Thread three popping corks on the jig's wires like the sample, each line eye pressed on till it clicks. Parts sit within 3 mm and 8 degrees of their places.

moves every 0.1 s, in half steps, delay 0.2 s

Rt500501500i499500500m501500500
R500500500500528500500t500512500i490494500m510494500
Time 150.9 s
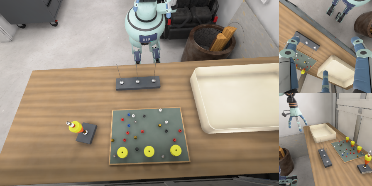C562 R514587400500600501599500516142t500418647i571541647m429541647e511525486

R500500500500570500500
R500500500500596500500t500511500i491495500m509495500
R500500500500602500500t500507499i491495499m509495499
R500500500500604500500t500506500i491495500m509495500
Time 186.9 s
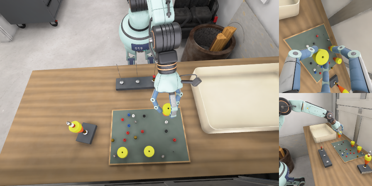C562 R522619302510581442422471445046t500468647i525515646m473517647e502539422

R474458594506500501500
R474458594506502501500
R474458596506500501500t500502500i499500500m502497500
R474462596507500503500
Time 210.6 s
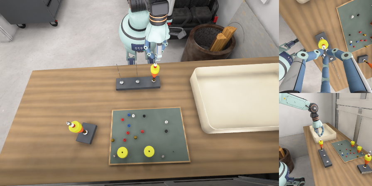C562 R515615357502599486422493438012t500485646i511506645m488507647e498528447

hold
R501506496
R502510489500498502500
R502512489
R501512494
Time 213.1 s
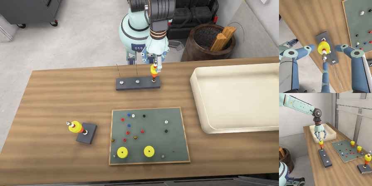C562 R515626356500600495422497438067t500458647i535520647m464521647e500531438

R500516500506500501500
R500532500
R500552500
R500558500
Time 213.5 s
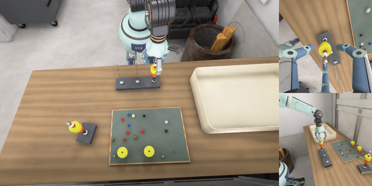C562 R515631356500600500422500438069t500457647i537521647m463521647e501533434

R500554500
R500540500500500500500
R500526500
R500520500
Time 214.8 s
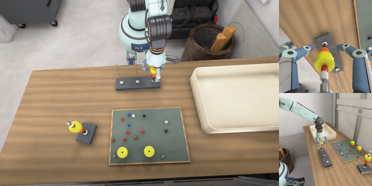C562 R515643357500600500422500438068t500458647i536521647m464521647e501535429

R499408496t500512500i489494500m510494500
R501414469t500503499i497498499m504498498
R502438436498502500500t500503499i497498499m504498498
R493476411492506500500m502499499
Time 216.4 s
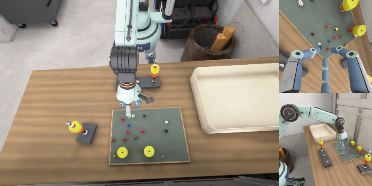C562 R482641302497597474411486456035t500474647i522513647m478513646e492557401

R433538429484510502500
R439546429484510500500
R449550437486508501500
R465550452490506500500
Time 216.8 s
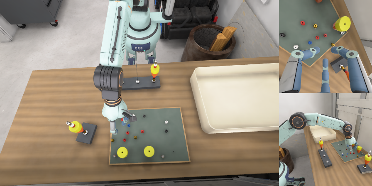C562 R469649286495594465408482465036t500474647i522513647m478513647e485570392

R482544467492506500500
R494526483
R499510494
hold
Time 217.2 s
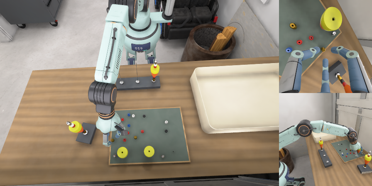C562 R463658279493592460407480469036t500474647i522513647m478513647e483581387

R500500502
hold
hold
hold
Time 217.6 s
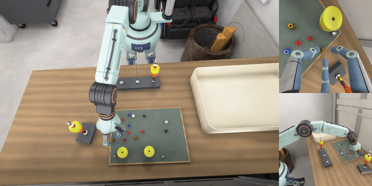C562 R463658279493591460407480470036t500474647i522513647m478513647e483580387

R498516492t500506500i495497500m509495500
R497530486
R499530486t500506500m505497500
R500520492t500506500i495497500m504498500
R499510496t500502499i498499499m502499499
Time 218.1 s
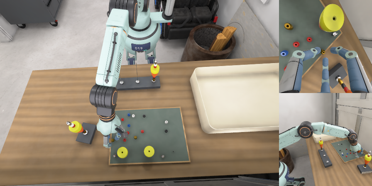C562 R463662277493591460407480470025t500479647i519511647m484509647e483585385

Rt500505498i494496497m507496497
R500502500t500501500i499499500m501500500
Rt500504499i496498499m504498499
R500496502t500505499i496498499m504497498
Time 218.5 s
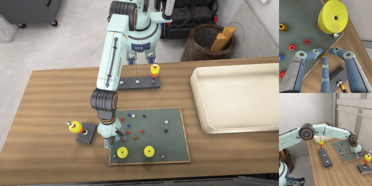C562 R463664276493591460407480470018t500482646i515509646m486508646e482587384

R501488504m505495497
R503468516
R509448531i498499499
R518434551500498500500t500504498
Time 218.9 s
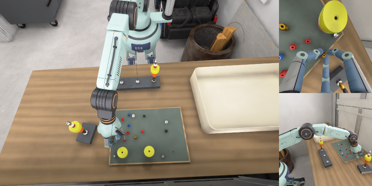C562 R463663276493591460407480470013t500484646i511506645m488509646e483585385

R523428567500496500500
R527430576500496500500
R530436581502496500500
R533438583502496500500
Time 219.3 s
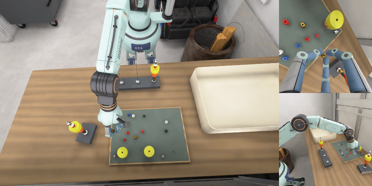C562 R467648289494591459408479468011t500484646i509505644m488508646e486562398

R533438583502496500500
R531438583502496500500m503494498
R531440583502496500500
R533438583502496500500
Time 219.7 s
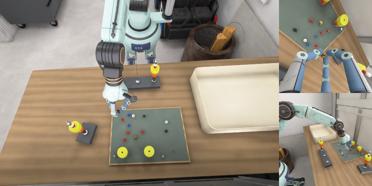C562 R474636305495591459408479466011t500484646i509505644m488508646e490548410

R532438581502496502500
R532438581502496502500
R533440583502496500500
R534446589502494500500
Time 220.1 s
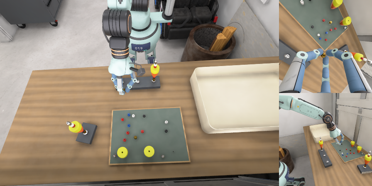C562 R481621325496591459410479463011t500484646i509505644m488508646e494533434

R534458589502494500500
R534484591502496500500
R534510587502496500500
R525524568
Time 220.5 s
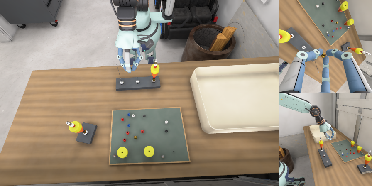C562 R489611344497591458411479459011t500484646i509505644m488508646e497527454

R515524542
R508516519
R503506505
R500500500502498500500
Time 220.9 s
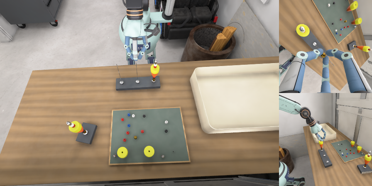C562 R494616357498591459412479458011t500484646i509505644m488508646e497525463

R500500500
hold
hold
hold
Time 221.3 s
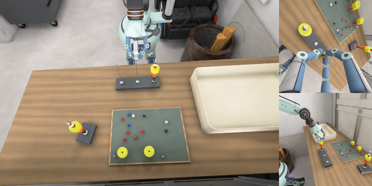C562 R494616357498591459412479457011t500484646i509505644m488508646e497525463

R496500493500500498500
R491502486
R491502488500500498500
R496502493
R499508496500500498500
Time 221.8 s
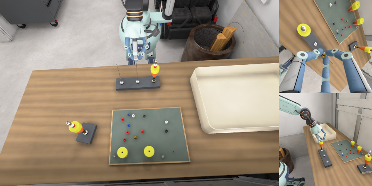C562 R493616356499591459412480457011t500484646i509505644m488508646e497526461

R500514498
R500518500
R500522500
R500532500
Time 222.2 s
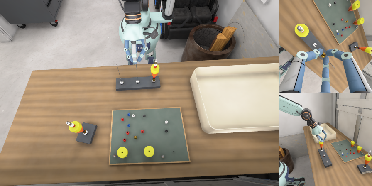C562 R492618355500591459412481457011t500484646i509505644m488508646e497526459

R500540500
R500540500
R500532500
R500518500
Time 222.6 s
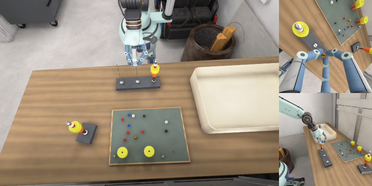C562 R492626355500591459412481457011t500484646i509505644m488508646e497526456

hold
R500500502
hold
R500498498m502496498
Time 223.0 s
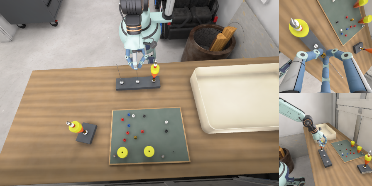C562 R492629355500591459412481457011t500484646i509505644m488508646e497527454

R500484482t500501500m501498500
R500470463t500499500i501501500m499501500
R505470438502498502500t500496500i503502500m498502500
R512484415502494502500t500490500i510506501m491506500
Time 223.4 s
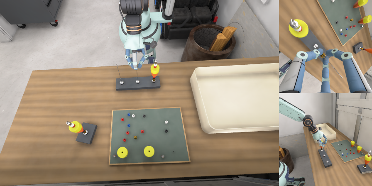C562 R492627352500591459412481457011t500485646i509505644m487507646e497527453

R522510407502494500500i511506502
R532532411500494500500
R541542417500494500500i505503502
R550546421500492502500
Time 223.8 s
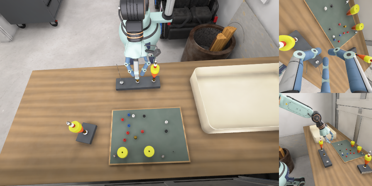C562 R495625337501592461413482454026t500477646i516510645m482511646e496530440

R553546425502492502500i502501501
R555548424502492500500m499500500
R555546424500492500500
R555546426500492500500
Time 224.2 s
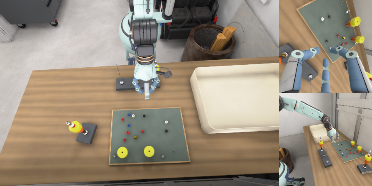C562 R505634320502593463416482449033t500475646i521512647m479513646e499540421

R555546426500492500500
R555550426500492500500
R548554432500494500500
R540558438500494500500
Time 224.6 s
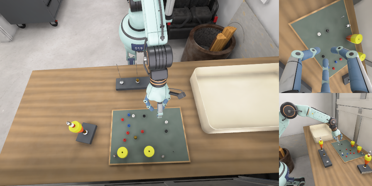C562 R517644303504594465419482444034t500475646i522513647m478513646e504553405

R526556453500494500500
R514548470500496500500
R505526487
hold
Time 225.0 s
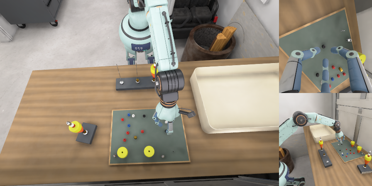C562 R526658289505594467422483440034t500475646i522513647m478513646e509572391

hold
R500500500
hold
hold
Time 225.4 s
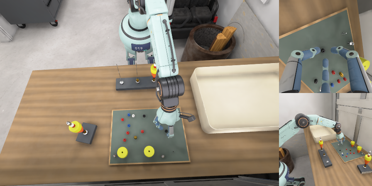C562 R526660288505594466422483440034t500475646i522513647m478513646e509573390

hold
R501514496t500510500i491495500m509495500
R502528489t500501500i497498499m502499499
R502528489t500503500i496498499m503498500
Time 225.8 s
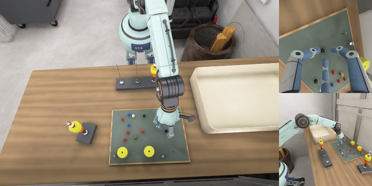C562 R526660288505594466422483440034t500475646i522513647m478513646e509573390

R501520494t500504500i496497500m504498500
R502510498t500504501i497498501m503498501
Rt500504500i497498500m503498500
R500504498i497499499m502499499
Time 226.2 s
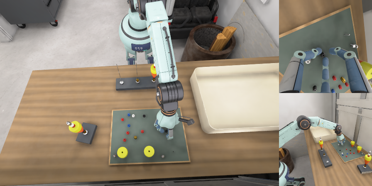C562 R527665286505594466422483440020t500483646i515509647m484509647e509577388

R500502498t500502499i496498498m503498498
R500498500m503498499
R498490502i498499499
R495470513
